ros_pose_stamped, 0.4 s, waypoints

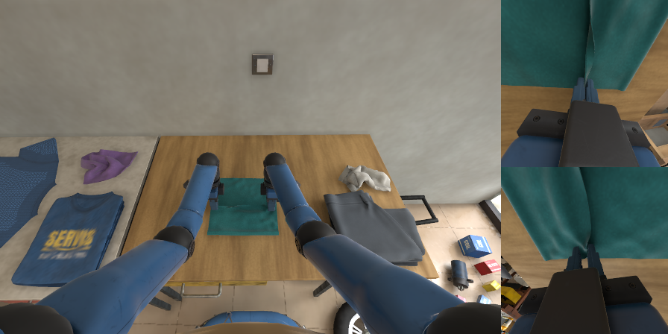R 554 -85 824, -23 0 -97, 97 -1 -23, 16. L 554 148 825, -23 0 -97, -97 0 23, 5. Base. Head 0 52. Camera 106 0 1652, 62 0 -79, 0 -100 0
right_pose: {position: {x: 0.5538, y: -0.0855, z: 0.8242}, orientation: {x: -0.705, y: -0.700, z: 0.083, w: 0.081}}
right_gripper: {position: 0.0160}
left_pose: {position: {x: 0.5540, y: 0.1482, z: 0.8249}, orientation: {x: 0.701, y: -0.704, z: -0.082, w: 0.082}}
left_gripper: {position: 0.0055}
base: {forward: 0.0000, left: 0.0000, turn_left: 0.000}
head: {pan: -0.001, tilt: 0.902}

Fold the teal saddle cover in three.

right_pose: {position: {x: 0.5849, y: -0.0855, z: 0.8232}, orientation: {x: -0.709, y: -0.704, z: 0.029, w: 0.028}}
left_pose: {position: {x: 0.5850, y: 0.1482, z: 0.8244}, orientation: {x: 0.705, y: -0.708, z: -0.028, w: 0.029}}
left_gripper: {position: 0.0157}
base: {forward: -0.0001, left: 0.0000, turn_left: 0.000}
head: {pan: -0.003, tilt: 0.903}
